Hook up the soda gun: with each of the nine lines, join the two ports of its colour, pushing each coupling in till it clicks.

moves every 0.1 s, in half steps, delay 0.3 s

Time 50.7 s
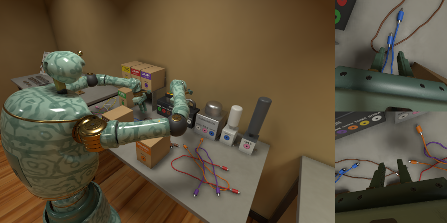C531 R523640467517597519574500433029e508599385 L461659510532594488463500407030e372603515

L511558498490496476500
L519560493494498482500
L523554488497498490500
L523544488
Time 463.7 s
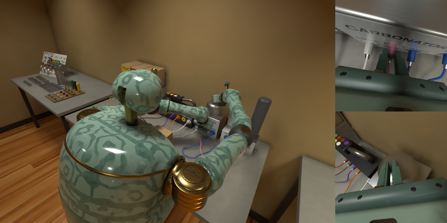C531 R579621490489553584599499513006e573603374 L567668470532585541579500439016e479610444

hold
L502502503500500500500
hold
hold
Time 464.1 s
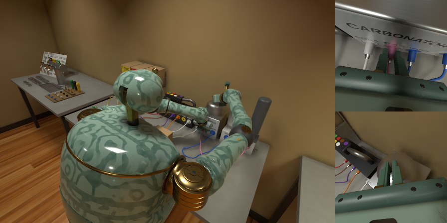C531 R579621491489553584599500513006e573603374 L567668470534584543579499439016e478610446

hold
L502504503
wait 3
L502504503500500500512
L501504502498500501500
L498502501
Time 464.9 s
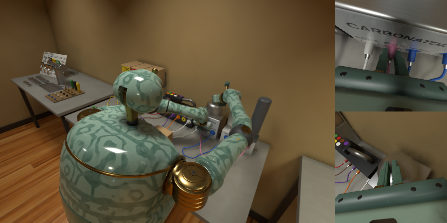C531 R579621490489553584599499513006e573603374 L567669470534584543579499439016e478610446

R504544502 L498502501499498503500
hold
R504540502 L502500499
R503532501 L498494497
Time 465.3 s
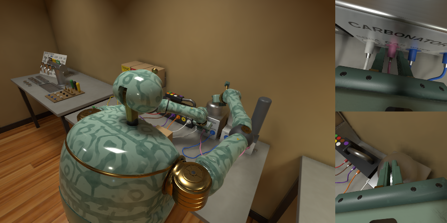C531 R579621490489553584599499513006e573603374 L567668470534584543579499439028e478610446

R503518498 L492482491
R503498494 L487470482497500502500
R501482483489502502500 L477458469494500506500
R500468465488504500500 L466450455491502508500
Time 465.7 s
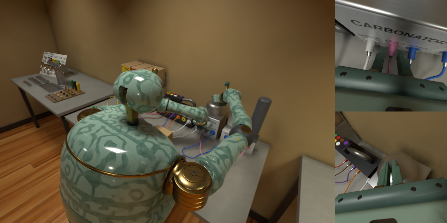C531 R579621490489554584599500514006e573603374 L566667469533584543580500439028e477609447

R499474440487506498500 L458446448489508509500
R500494421485508498500 L456450445487518513500
R502510408481510500500 L460460452486534515500
R500518398478512499500e542472426 L465468460486548515500
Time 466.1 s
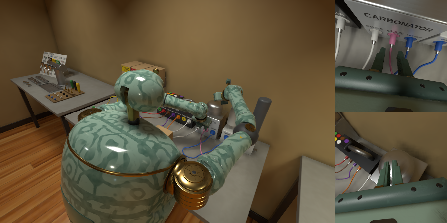C531 R579617485490560580599500512006e575599372 L560657462530587538579500438028e474602451

R498520394478510499500e536472420 L467472468489560513500
R498522394477510500500 L469474472491566512500
R498522394477510500500 L470478473493568511500
R498522394477512500500 L469478474494570513500
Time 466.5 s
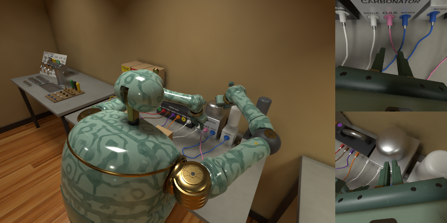C531 R579619465498570571600500503006e585594356 L552648452530593522557501418028e466596456

R498520394478512502500 L468478477495570512500
R497520393476510503500 L468478477499568510500
R497520393476510503500 L466476478501568509500
R495520394476510503500 L466474478500570507500
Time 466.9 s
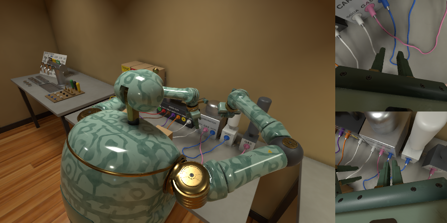C531 R579623442504580560600499495006e590590340 L545643447528596503509500400028e460597460

R495518394476512503500 L466474478500570507500
R497518393476512503500 L466476478501570506500
R497518404479510503500 L470478481503564505500
R495516417483508503500 L475480485502556503500
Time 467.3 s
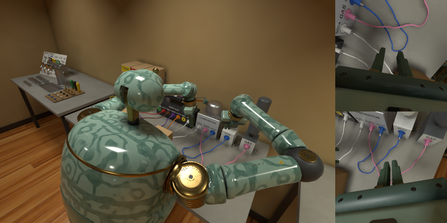C531 R579627419507589545599499487006e592588326 L537637442520598490457500410028e457598462

R497510437486506504500 L479484489502542503500
R498506457490504503500 L486490492501528502500
R498504478494502501500 L492494495501514502500
R498502492 L496500498501504502500
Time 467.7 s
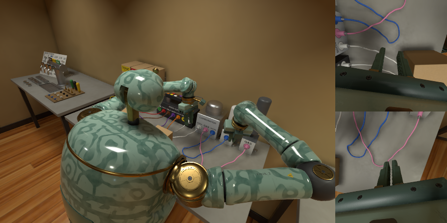C531 R578631399508594532598499480006e592588313 L531633438511598485421499438028e457597462

hold
L499500498500500500500
hold
B500502500
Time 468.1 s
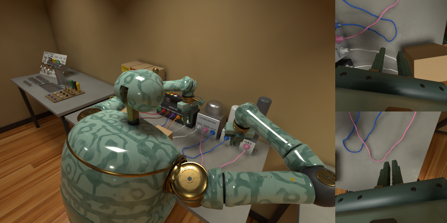C531 R578631395508595529598499478006e592588309 L530632437508599485416499446028e457596462

B500507500
B499513500
B498520500
B498528500
B498534500
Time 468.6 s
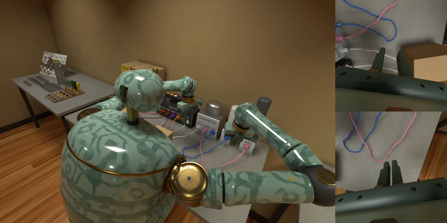C531 R577631396507595529598499478006e591588310 L529632438508599485416499446028e456596463

L497500502 B497539500
B497544500
B496549500
B496555500
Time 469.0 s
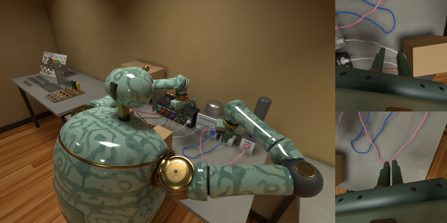C531 R567631402507595529598499478006e581588317 L519632444508599485416499446028e447596469

B496558500
B496561500
B495564500
B495565500
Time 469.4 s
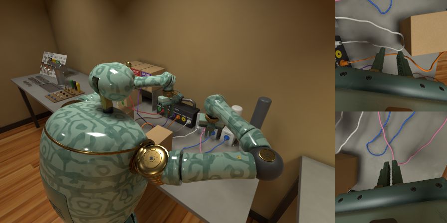C531 R549631414507595529598499478006e563588328 L501632456508599485416499446028e428596481

B495568500
B496568500
B495568500
B495567500
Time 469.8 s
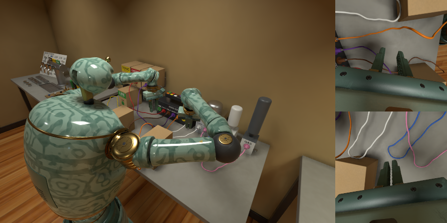C531 R526632429507595529598499478006e539588344 L478632471508599485416499446028e405596496

B495567500
B496564499
B496561500
B496558500
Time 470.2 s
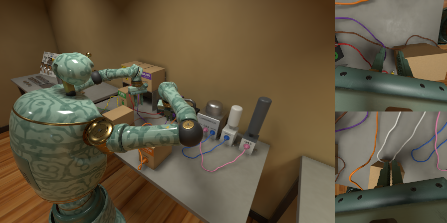C531 R500632446507595529598499478006e514588360 L452632488508599485416499446028e380596513

B496554500
B496549500
B497544500
B497539500
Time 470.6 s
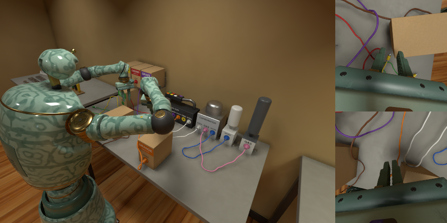C531 R477632461507595529598499478006e491588375 L429632503508599485416499446028e357596528

B498533500
R501500497 B498527500
B498520500
B499514500
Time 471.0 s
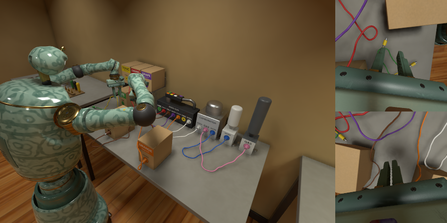C531 R461631472508596529598499478006e475588386 L413632514509598485416499446028e340596539

B500507500
hold
hold
hold
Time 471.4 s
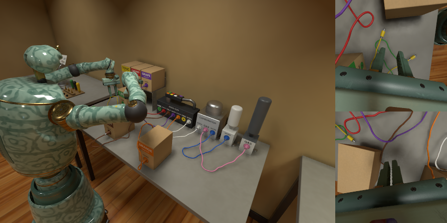C531 R453631477508595529598499478006e467588391 L404632519509598485416499446028e332596544

hold
hold
hold
L500500500
